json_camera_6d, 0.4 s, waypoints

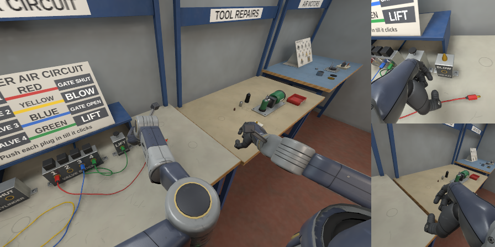R 199 57 574, -39 37 84, 41 -75 52, 14, tips 17 26 106, 17 68 108, 6 43 74, -10 41 66, -21 39 59. L -190 74 702, 19 48 86, 94 17 -30, 13, tips 17 -27 107, 17 -67 108, 6 -43 75, -10 -40 67, -21 -39 60. Base. Camera 605, 0 -78 -63
{"right": {"position": [0.199, 0.057, 0.574], "rotation": [-0.826, -0.547, -0.139, 0.411, -0.751, 0.517], "gripper": 0.014, "thumb": [0.017, 0.026, 0.106], "index": [0.017, 0.068, 0.108], "middle": [0.006, 0.043, 0.074], "ring": [-0.010, 0.041, 0.066], "little": [-0.021, 0.039, 0.059]}, "left": {"position": [-0.190, 0.074, 0.702], "rotation": [0.295, -0.860, 0.417, 0.937, 0.174, -0.304], "gripper": 0.013, "thumb": [0.017, -0.027, 0.107], "index": [0.017, -0.067, 0.108], "middle": [0.006, -0.043, 0.075], "ring": [-0.010, -0.040, 0.067], "little": [-0.021, -0.039, 0.060]}, "base": [0.000, 0.000, 0.000]}

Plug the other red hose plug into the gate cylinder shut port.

{"right": {"position": [0.199, 0.058, 0.574], "rotation": [-0.826, -0.547, -0.139, 0.411, -0.751, 0.517], "gripper": 0.014, "thumb": [0.017, 0.026, 0.106], "index": [0.017, 0.068, 0.108], "middle": [0.006, 0.043, 0.074], "ring": [-0.010, 0.041, 0.066], "little": [-0.021, 0.039, 0.059]}, "left": {"position": [-0.130, 0.111, 0.809], "rotation": [0.470, -0.836, 0.284, 0.831, 0.311, -0.461], "gripper": 0.013, "thumb": [0.017, -0.027, 0.107], "index": [0.017, -0.067, 0.108], "middle": [0.006, -0.043, 0.075], "ring": [-0.010, -0.040, 0.067], "little": [-0.021, -0.039, 0.060]}, "base": [0.000, 0.000, 0.000]}
